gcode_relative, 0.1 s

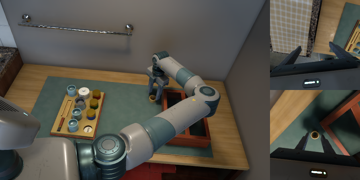R 558 -593 61, 0 0 -100, -92 -38 0, 55. L 648 274 280, 0 0 -100, 0 -100 0, 128. Base. Camera -227 -185 1015, 64 -24 -73, -27 -96 8

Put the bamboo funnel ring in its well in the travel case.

G4 P0
